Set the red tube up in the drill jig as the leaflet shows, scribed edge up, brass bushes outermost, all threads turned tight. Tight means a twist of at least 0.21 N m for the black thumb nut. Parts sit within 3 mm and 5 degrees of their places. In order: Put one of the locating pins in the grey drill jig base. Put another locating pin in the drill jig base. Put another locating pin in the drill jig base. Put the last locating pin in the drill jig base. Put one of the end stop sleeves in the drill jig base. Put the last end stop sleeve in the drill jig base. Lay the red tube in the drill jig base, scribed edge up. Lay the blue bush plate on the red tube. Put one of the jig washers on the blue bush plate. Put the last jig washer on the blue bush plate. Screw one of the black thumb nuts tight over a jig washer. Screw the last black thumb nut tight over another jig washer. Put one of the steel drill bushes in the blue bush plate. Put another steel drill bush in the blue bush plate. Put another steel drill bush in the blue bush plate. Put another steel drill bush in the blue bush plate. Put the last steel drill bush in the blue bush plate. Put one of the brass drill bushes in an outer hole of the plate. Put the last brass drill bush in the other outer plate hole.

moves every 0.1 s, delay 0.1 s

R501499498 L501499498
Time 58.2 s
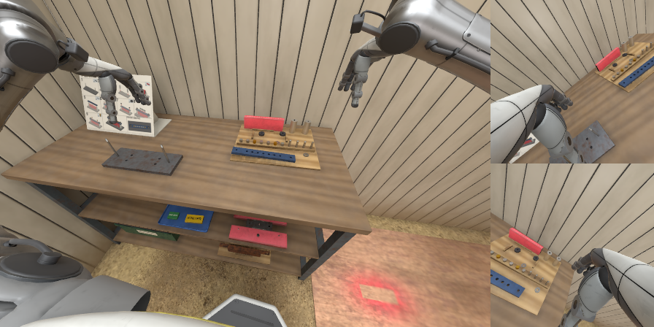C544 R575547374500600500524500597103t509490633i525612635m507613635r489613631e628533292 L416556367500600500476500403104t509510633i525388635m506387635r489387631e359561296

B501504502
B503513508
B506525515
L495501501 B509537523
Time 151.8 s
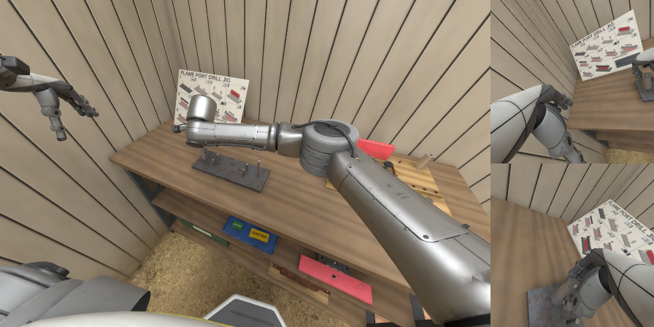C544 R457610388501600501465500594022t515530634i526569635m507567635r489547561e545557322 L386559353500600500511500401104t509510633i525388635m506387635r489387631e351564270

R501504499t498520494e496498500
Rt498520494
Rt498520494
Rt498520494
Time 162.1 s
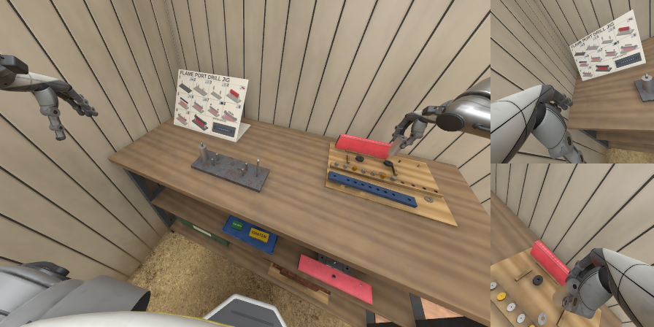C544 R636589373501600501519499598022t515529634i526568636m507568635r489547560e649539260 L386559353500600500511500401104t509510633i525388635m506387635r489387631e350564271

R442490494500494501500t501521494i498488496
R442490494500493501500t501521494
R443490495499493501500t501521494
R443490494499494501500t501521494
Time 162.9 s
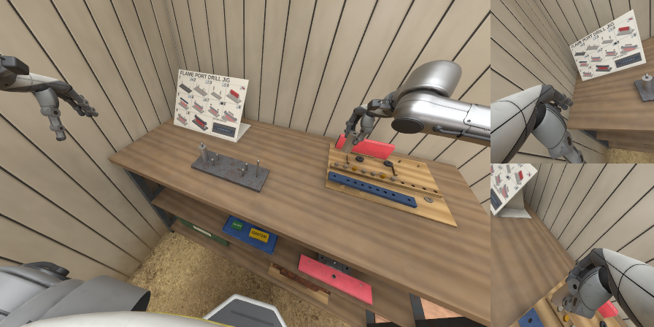C544 R587582369500600501501499600022t515529634i525568636m507568635r489547560e642537274 L386559353500600500511500401104t509510633i525388635m506387635r489387631e350565271

R444490494500494501500t501521494
R444490494500494501500t501521494
R444490493500495500500t501521494
R444489494500495500500t501521494e474494531
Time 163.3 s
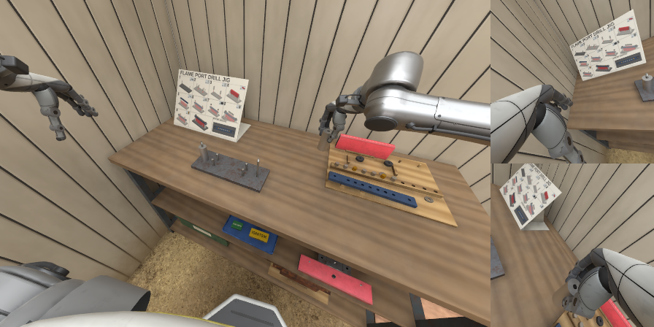C544 R563578367500600500493500600022t515529634i525568636m507568635r489547560e633536287 L386559353500600500511500401104t509510633i525388635m506387635r489387631e350565271

R444489494500495501500t501521494e470492531
R443489493500495501500t501521494e467492531
R444490493500496500500t501521494e465492530
R445490493500496500500t500521494e462492529
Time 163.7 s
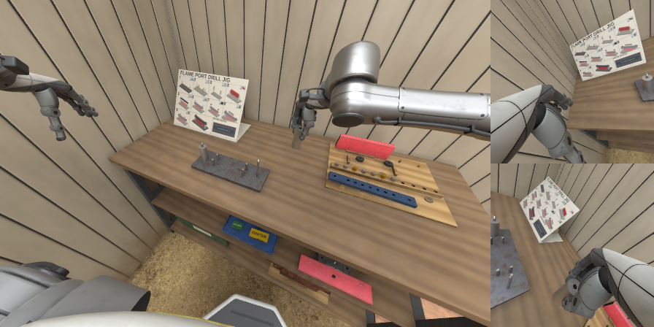C544 R538574365500600500486500599022t515529634i525568636m507568635r489547560e620532300 L386559353500600500511500401104t509510633i525388635m506387635r489387631e350565271

R447493494500497501500t500521494e461494527
R451497494500498501500t500521494
R464505495t500521494
R479510496t500521494
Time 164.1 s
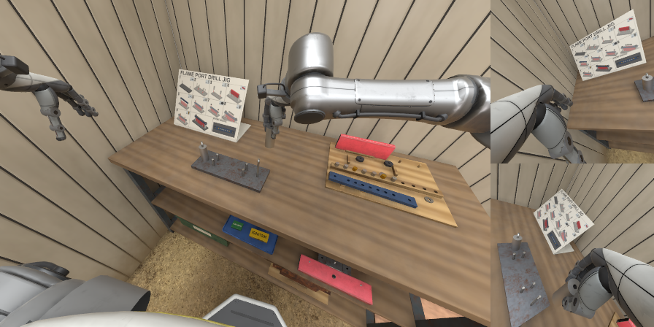C544 R516572363500600500482500598022t515529634i525568636m507567635r489547560e606531309 L386559353500600500511500401104t509510633i525388635m506387635r489387631e350565270

R492508498t500521494
Rt500521494
Rt500521494
Rt500521494
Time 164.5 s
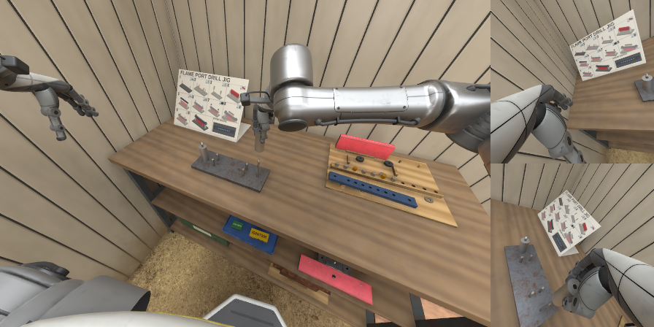C544 R512576362499600500482500598022t515529634i525568636m507567635r489547560e604532311 L386559353500600500511500401104t509510633i525388635m506387635r489387631e350564270

Rt500521494
Rt500521494
Rt500521494
R502499498t500521494
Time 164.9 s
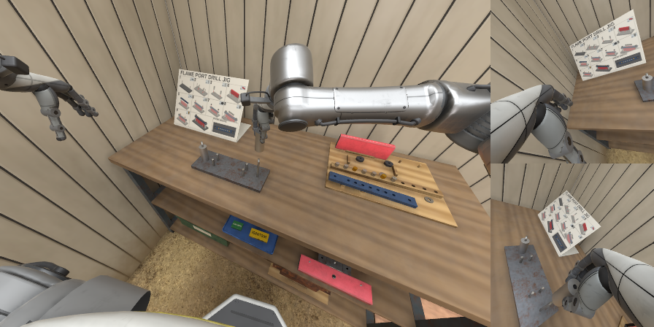C544 R512575362499600500482500598022t515529634i525568636m507567635r489547560e604532311 L386559353500600500511500401104t509510633i525388635m506387635r489387631e350565270

Rt500521494
Rt500521494
Rt500521494
Rt500521494
Rt499521494
Rt499521494
Rt499521494
Rt499521494
Rt499521494
R501501499t499521494
R501508499501500500500t499521494
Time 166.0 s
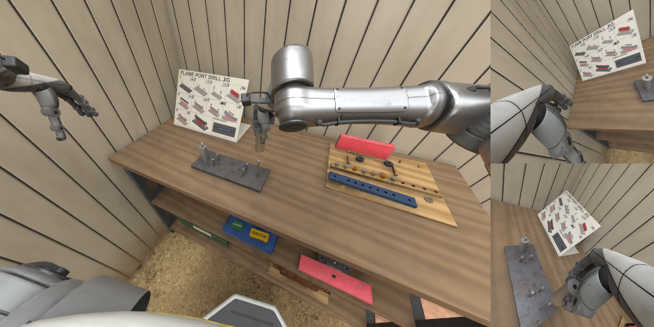C544 R513576362499600500482500598022t515529634i525568636m507567635r489547560e604533311 L386559353500600500511500401104t509510633i525388635m506387635r489387631e350565271

R501514498t499521494
R501518498t499521494
R500517498t499521494
R500513498t499521494
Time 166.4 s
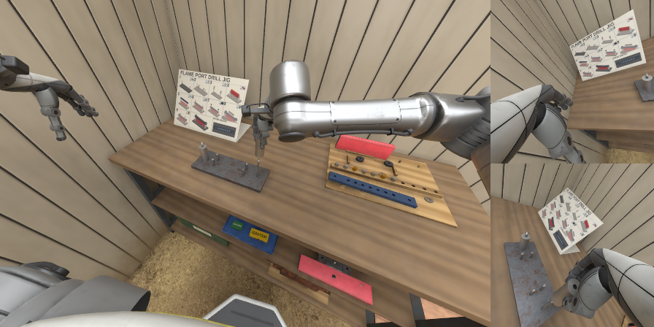C544 R513583362499600501482499598022t515529634i525568636m507567635r489547560e604538311 L386559353500600500511500401104t509510633i525388635m506387635r489387631e350565270

R501509498t499521494
R501506499t499521494
R501506499t499521494
R501506499t499521494
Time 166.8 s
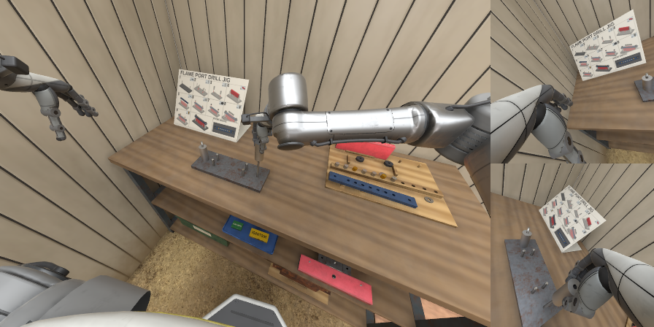C544 R513587362499600501482499598022t515529634i525568636m507567635r489547560e605540312 L386559353500600500511500401104t509510633i525388635m506387635r489387631e350565270

R501505498t499521494
Rt499521494
Rt498521494
Rt498521494
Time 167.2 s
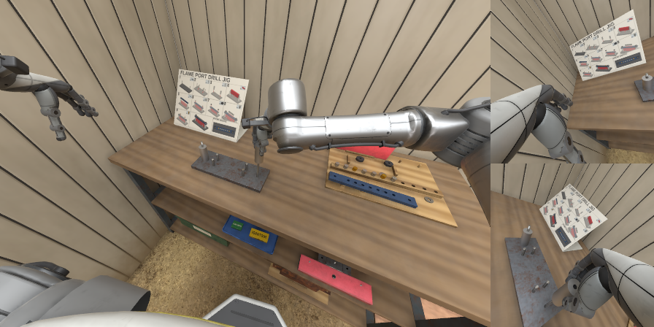C544 R513589362499600501482499598022t515529634i525568636m507567635r489547560e605542312 L386559353500600500511500401104t509510633i525388635m506387635r489387631e350565270

Rt498521494
R501502499t498521494
R501510499t498521494
R500519499t498521494e498512502
R501529499t498521493i499489496m500492497e500518502
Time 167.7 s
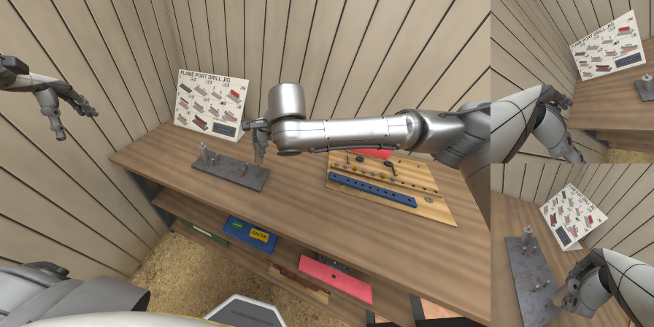C544 R513592363499600501482499598022t515529634i525568636m506566634r489547560e605544312 L386560353500600500511500401104t509510633i525388635m506387635r489387631e350565271

R501539499t498522493m500494498e499526502
R501536498t498521494e499525501
R500530498t498521494e499522500
R500522498t498521494e499516500
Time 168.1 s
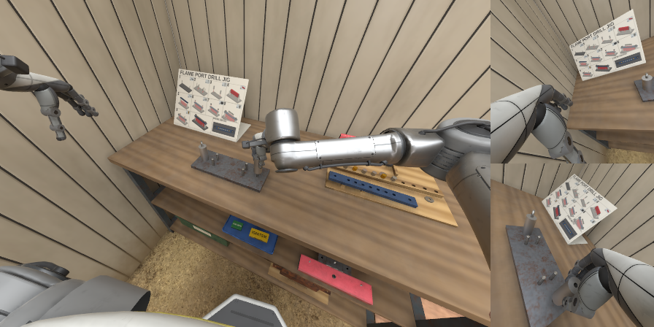C544 R513607362499600500482500598022t515529634i526568635m507566635r489547560e604553312 L386559353500600500511500401104t509510633i525388635m506387635r489387631e350564270

R500514498t498521494
R500507498t498521494
Rt498521494
Rt498521494
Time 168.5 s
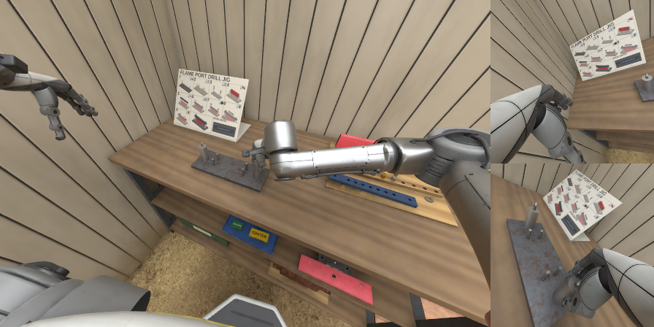C544 R513611362499600501483499598022t515529634i526568635m507567635r489547560e604556312 L386559353500600500511500401104t509510633i525388635m506387635r489387631e350564271

Rt498521494
R500499499t498521494
R500501499t498521494
R500502498t498521494
R500502498t498521494
Rt498521494
Rt498521494
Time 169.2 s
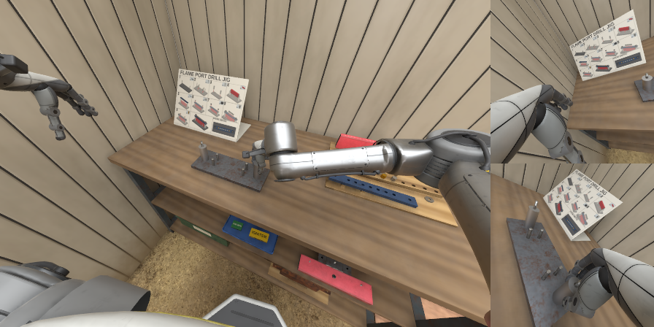C544 R513612362499600501482499598022t515529634i526568635m507567635r489547560e604557312 L386559353500600500511500401104t509510633i525388635m506387635r489387631e350564271

R500500498t498521494
Rt498521494
Rt498521494
Rt499512497i499493498m500496499
R500500499500501500500t500501500i500499500m500499500
Rt500499500i500501500m500501500
hold
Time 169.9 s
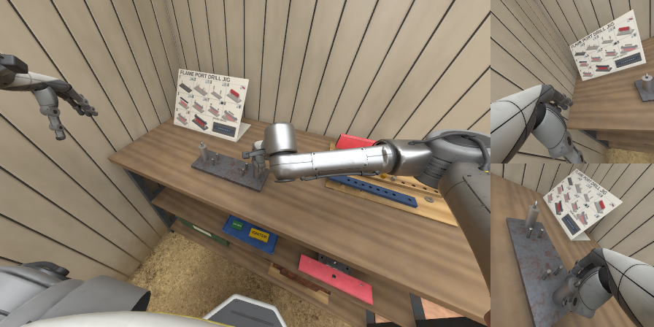C544 R513612363499600501483499599024t515528634i527569636m507567635r489547560e604557312 L386559353500600500511500401104t509510633i525388635m506387635r489387631e350564271

Rt500500499i500501500m500501500
R500499498i500501500m500501500
R500498498t499496500i500504500m500505500
R501496499t499493500i499509500m500512500r500498505
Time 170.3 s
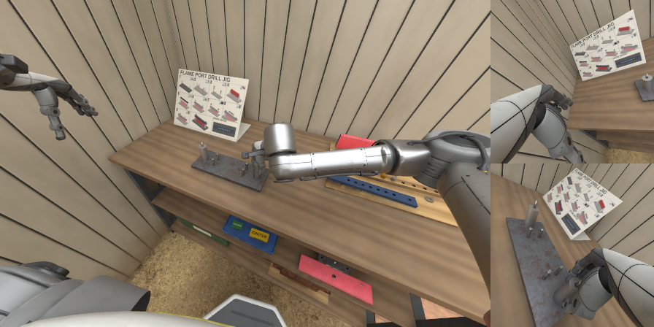C544 R513612362499600501483499599028t515526634i527571636m507570635r489547560e604557312 L386559353500600500511500401104t509510633i525388635m506387635r489387631e350564271

R501493499t499491500i499511500m500514500
R501488499t499495500m500508500r500499506
R501482499t500499500r500499506
R501476499r500499505
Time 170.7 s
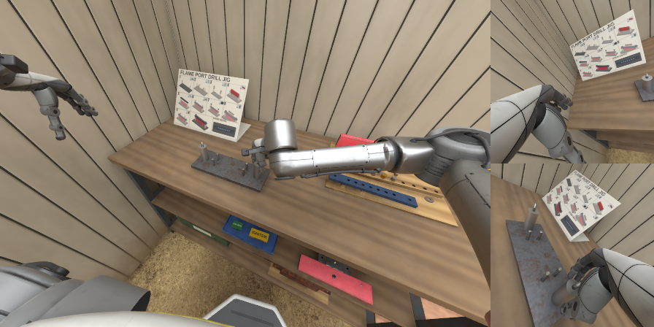C544 R513608362499600501483499599047t513519634i526582636m507582635r489544568e604554312 L386559353500600500511500401104t509510633i525388635m506387635r489387631e350564271

R505474500
R513475503500501500500
R524480507500502500500r500500501e516483491
R538488511500504500500
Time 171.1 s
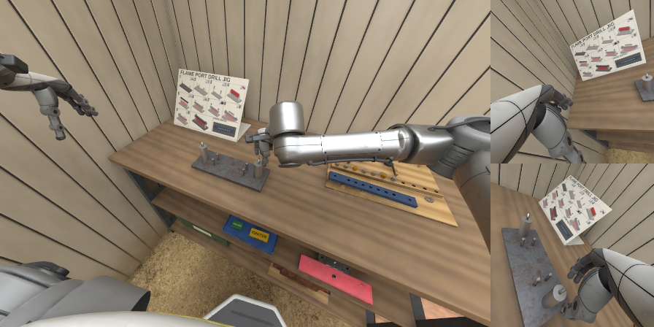C544 R518598364499600501485499599046t513519634i526582636m507582635r489544571e608547310 L386559353500600500511500401104t509510633i525388635m506387635r489387631e350564271

R548494514500505500500
R551497515500506500500
R552499515500507500500
R551500515500507500500e524499481
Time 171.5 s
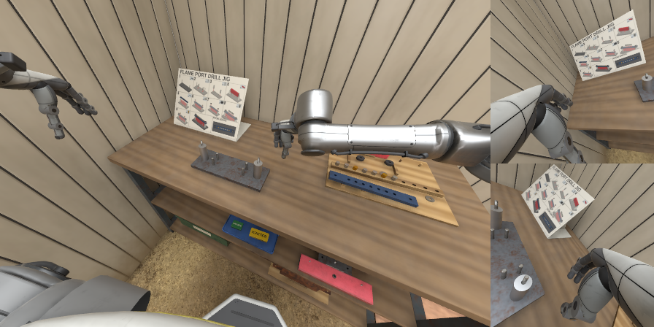C544 R539596371499600501493499600046t513519634i526582636m507582635r489544571e620546302 L386558353500600500511500401104t509510633i525388635m506387635r489387631e350564271

R551500515500508500500e519496483
R551500515500509499500
R552500515500509499500
R552499516500509500500
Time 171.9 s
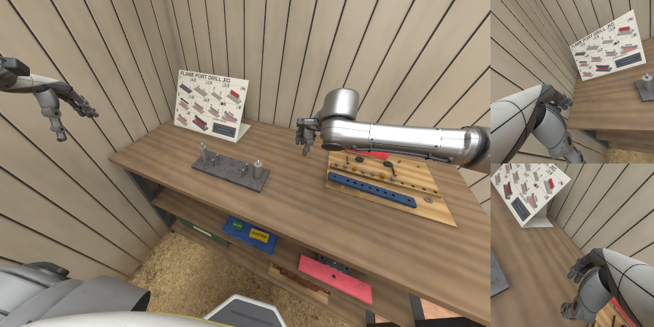C544 R560598378500600500506500600046t513519634i526582636m507582635r489544571e628546294 L386560353500600500511500401104t509510633i525388635m506387635r489387631e350565270

R552500516501509500500
R551499515501509499500
R551499515500509499500e508496490
R551500515500508500500
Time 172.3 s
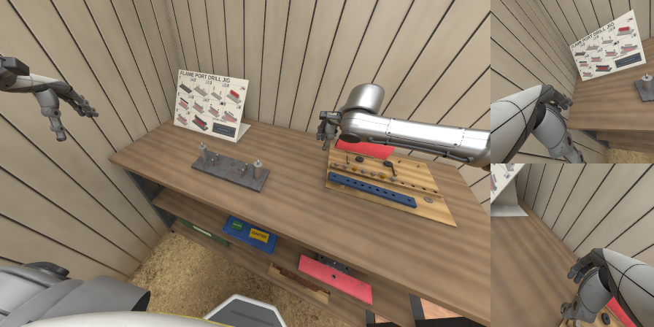C544 R582597385500600500518500598046t513519634i526582636m507582635r489544571e633545289 L386559353500600500511500401104t509510633i525388635m506387635r489387631e350565271

R551499515501508500500
R551498515501508499500
R552499515500508499500
R551500515500508500500e499500502
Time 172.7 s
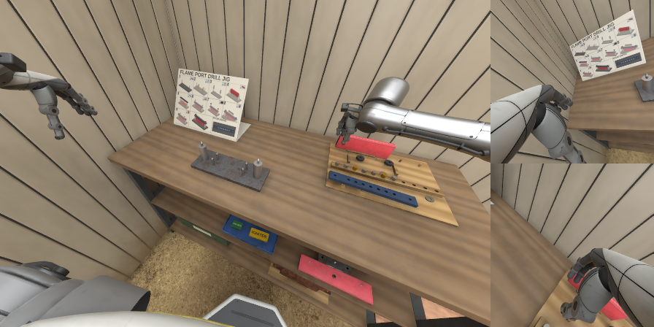C544 R604596392500600499530501595046t513519634i526582636m507582635r489544571e635544286 L386558353500600500511500401104t509510633i525388635m506387635r489387631e350564271

R551500515501507500500e499500502
R551500515501506499500
R549502514501506499500
R544504514501504499500
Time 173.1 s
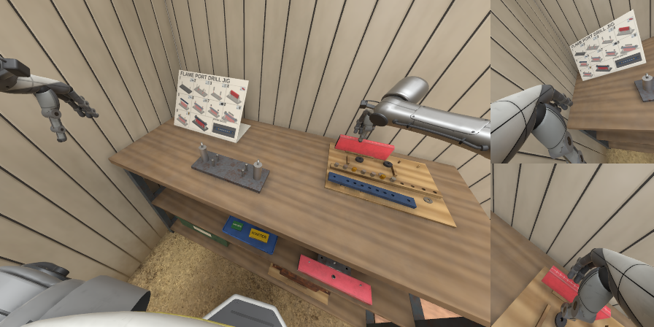C544 R625599399500600499539501592046t513519634i526582636m507582635r489544571e634547287 L386560353500600500511500401104t509510633i525388635m506387635r489387631e350565270

R536508511501503499500
R523513507
R512513502
R504507500
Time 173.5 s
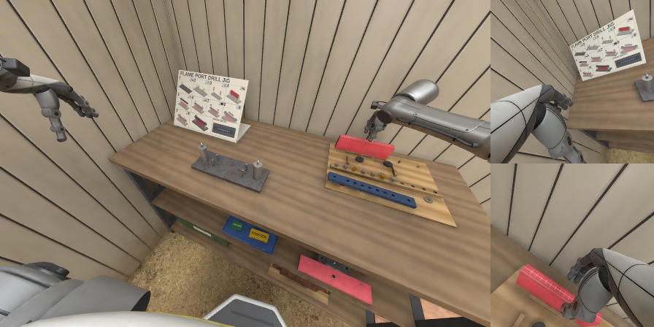C544 R636603402500600500541500591046t513519634i526582636m507582635r489544571e632550289 L386560353500600500511500401104t509510633i525388635m506387635r489387631e350565270

hold
hold
hold
hold
hold
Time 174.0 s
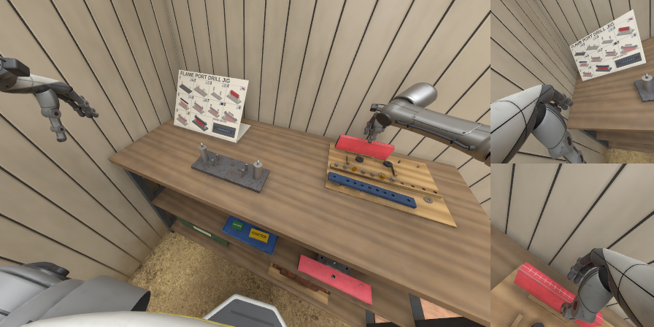C544 R636604403501600500541500591046t513519634i526582636m507582635r489544571e632550289 L386560353500600500511500401104t509510633i525388635m506387635r489387631e350565270

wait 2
R499507498t500502500i500496500m500497500
R499514499t501504500i500495500m500495500
R500517499500499501500i500495500m500495500
R501514499t501504500i500494500m500495500
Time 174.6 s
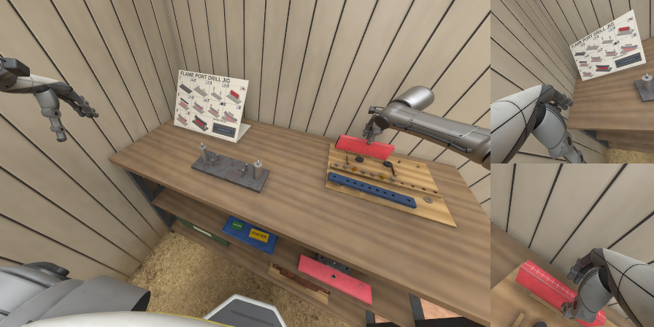C544 R636608403500600500541500591040t514522634i526578636m507578635r489544571e632553290 L386560353500600500511500401104t509510633i525388635m506387635r489387631e350565270

R501512498i500494500m500495500e498504504
R500509498t500503500i500494500m500495500
R500506499t500503500i500494500m500495500
R501504499t500503500i500494500m500495500
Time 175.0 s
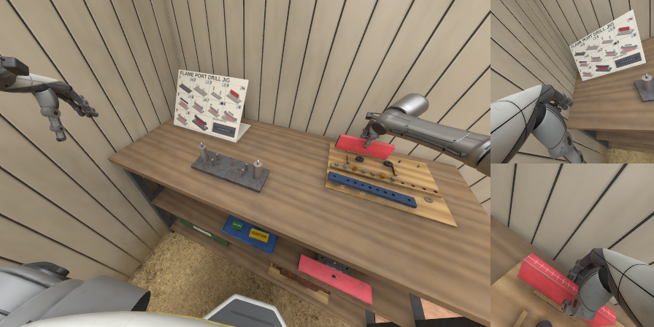C544 R636612403500600500540500592030t514525634i526571636m507572635r489544571e632554290 L386559353500600500511500401104t509510633i525388635m506387635r489387631e350565270

R501502499t501503501i500497500m500495500
Rt501504500i500500499m500495500
Rt501504500m500501500
Rt501505500m500501500
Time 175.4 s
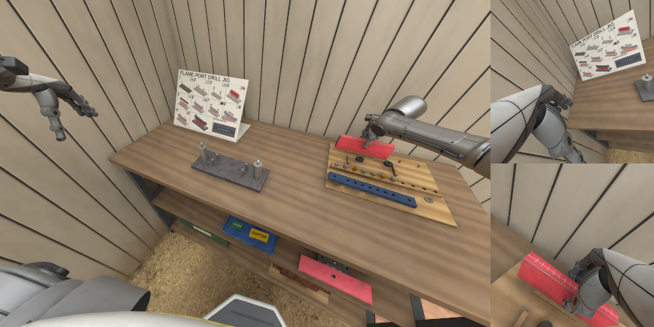C544 R636613403500600500540500591022t515530634i526569635m507568636r489544571e632554290 L386559353500600500511500401104t509510633i525388635m506387635r489387631e350565270

hold
Rt500505499i499497500m500495499
Rt501516495i498491498m500489496r500500497
Rt503528489i498485495m499484493
Rt503530487i498485494m499484492r500500497
Rt503531487i498484494m499483492r500500497
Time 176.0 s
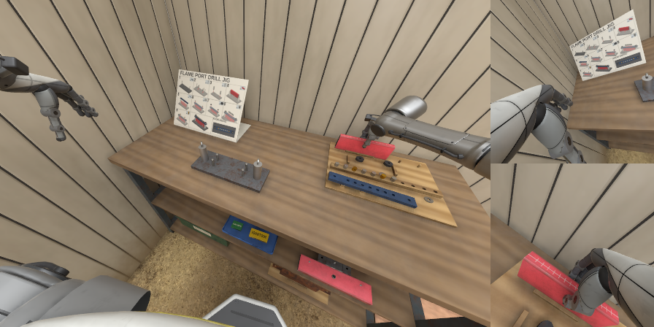C544 R636614403500600500540500591018t516533634i526568635m507568635r489544569e632554290 L386559353500600500511500401104t509510633i525388635m506387635r489387631e350565270

R500496498t503531488i498485495r500500497
R500492498t503531488r500500497
R500487499t503531488r500500497
R499482499t503531488r500501497
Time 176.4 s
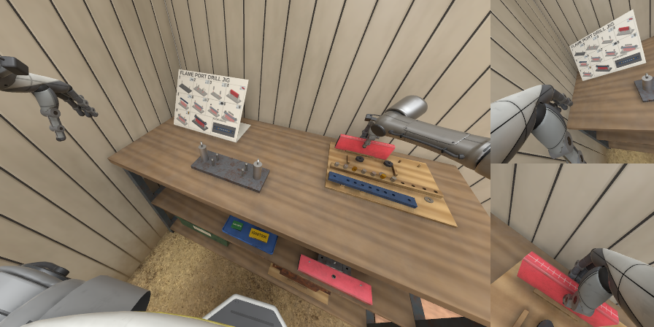C544 R636613402500600500540500591018t516533634i526567635m508568635r489544565e632554289 L386559353500600500511500401104t509510633i525388635m506387635r489387631e350565270

R494478497t503531488r500501497
R487475496t503531488
R474476495t503531488r500501498
R462479493t503531488
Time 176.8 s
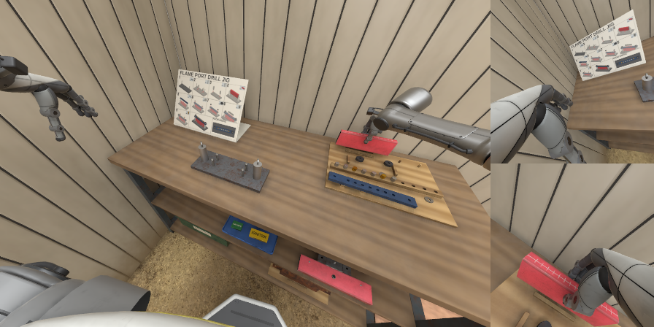C544 R632605402500600500541500591018t516533634i526567635m508568635r489545562e633550288 L385559353500600500511500401104t509510633i525388635m506387635r489387631e349565270

R452484491t503531488r499501499e497491503
R448486490t503531488r499501499e494493507
R445487490t503531488e491494510
R445487490t503531488e488493513
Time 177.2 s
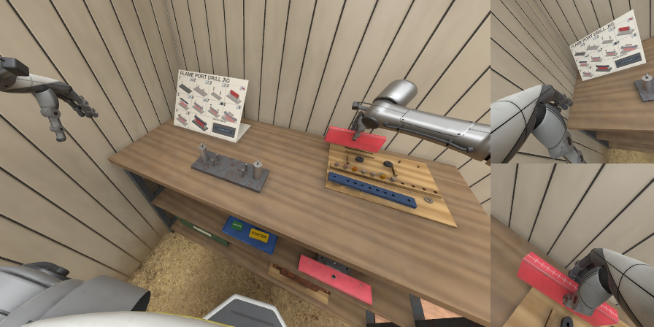C544 R612600398500600501541500591018t516533634i526567635m508568635r489546560e632547290 L385560353500600500511500401104t509510633i525388635m506387635r489387631e350566270

R444487490t503531488e485494516
R444486490t503531487e484495516
R445487490t503531487e481496519
R445487490t503531488e479496520
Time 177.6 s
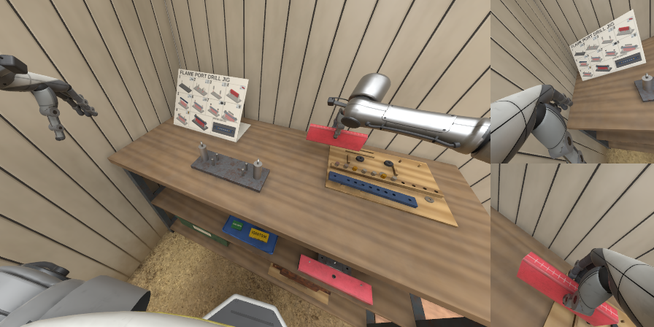C544 R588594395500600501541499591018t516533634i526567635m508568635r488546560e626544295 L386559353500600500511500401104t509510633i525388635m506387635r489387631e350564270

R445487490t503531488e476493521
R445488490t503531488e474494521
R445486490500501500500t503531487e471494522
R446486490t503531487e470493521
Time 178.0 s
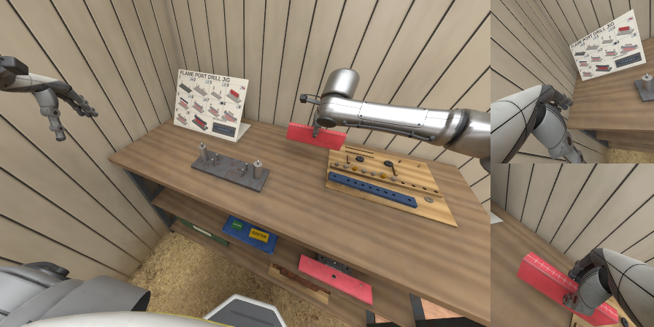C544 R565591391500600500541500591018t516533634i526567635m508568635r488546560e616542304 L386559353500600500511500401104t509510633i525388635m506387635r489387631e350565270

R446487490t503531488e467492521
R446487490t503531488e464493521
R445487489t503531488e462493520
R445487489t503531488e460494519
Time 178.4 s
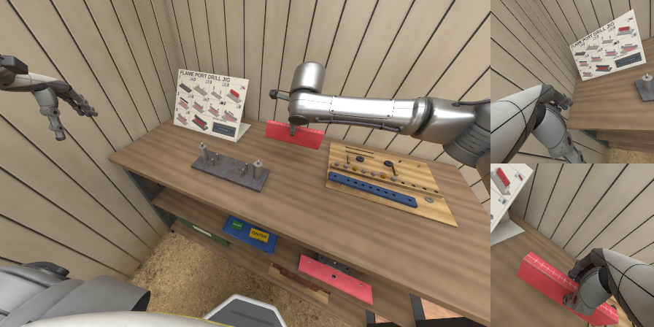C544 R541586388500600500542500591018t516533634i526567635m508568635r488546560e602539312 L386559353500600500511500401104t509510633i525388635m506387635r489387631e350565270

R446487490t503531488e459494517
R446487490t503531488e457492515
R446487490t503531487e455492513
R446488490t503531487e451493512
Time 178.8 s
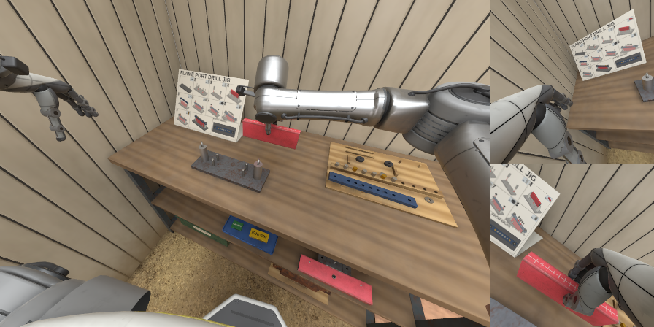C544 R518583384500600500541500591018t516533634i526567635m508568635r488546560e585536319 L386559353500600500511500401104t509510633i525388635m506387635r489387631e350565270

R446492489t503531487e452494509
R447497489t503531487m498483493e452498507
R454505491t503531488e457504505
R464512493t503531487e465507503
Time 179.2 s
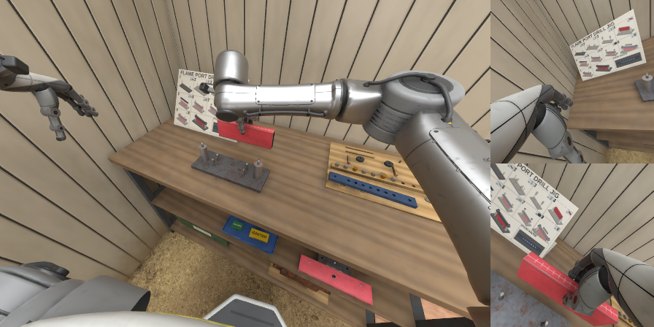C544 R495581380500600500541500591018t516533634i526567635m507568636r488546560e566535322 L386559353500600500511500401104t509510633i525388635m506387635r489387631e351564270

R478516495t503531487m499483492
R490515496t503531487
R498508497t503531487
Rt503531487
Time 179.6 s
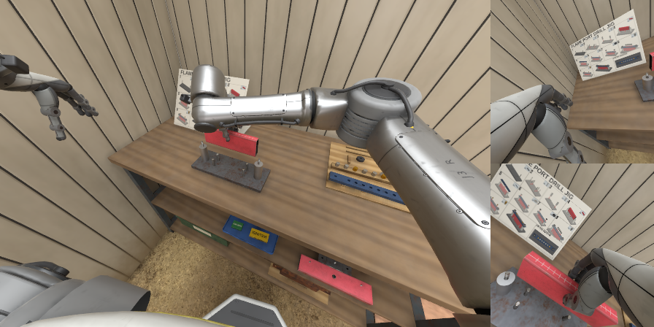C544 R486589379500600500541500591018t516533634i526567635m507568636r488546560e560539322 L386559353500600500511500401104t509510633i525388635m506387635r489387631e351564270

Rt503531487
Rt503531487
Rt503531487
Rt503531488
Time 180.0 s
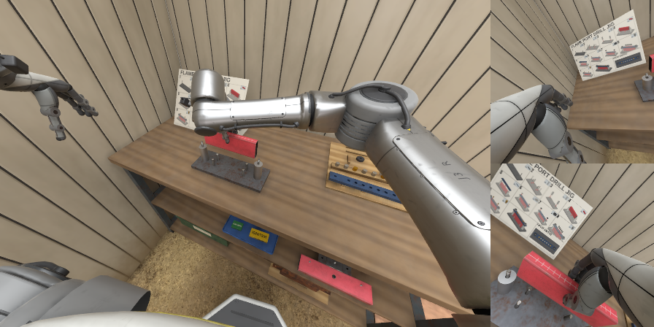C544 R486589379500600500541500591018t516533634i526567635m507568636r488546560e560539322 L386559353500600500511500401104t509510633i525388635m506387635r489387631e351564270

Rt503531488
R502496498t503531487
Rt503531487
Rt503531487
Rt503531487
Rt503531487
Rt503531488
Rt503531488
Rt503531487
Rt503531487
Rt503531487
R501499498t503531488
R501503498499501499500t503531488
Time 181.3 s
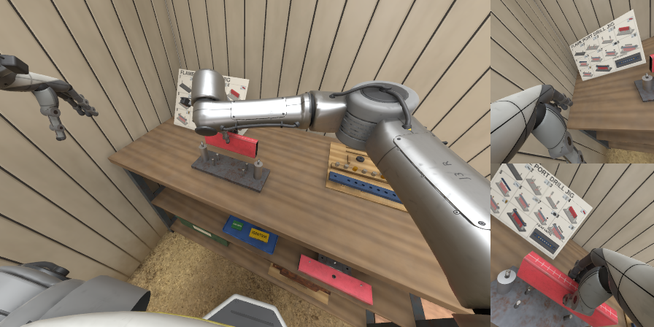C544 R486589379500600500541500591018t516533634i526567635m507568636r488546560e560539322 L386559353500600500511500401104t509510633i525388635m506387635r489387631e350564270

R500507498t503531487
R500509498500501499500t502531487
R500509497t502531487
R500508495t502531488
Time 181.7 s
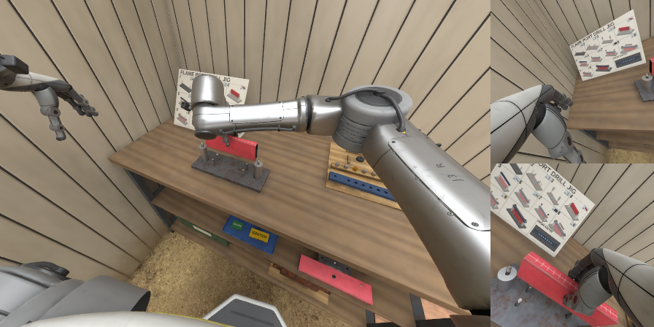C544 R486594379501600499543500590018t516533634i526567635m507568636r488546560e559542323 L386559353500600500511500401104t509510633i525388635m506387635r489387631e351564270

R499506492t502531488
R497505491t502531488
R497505491t502531487
R498507493t502531487
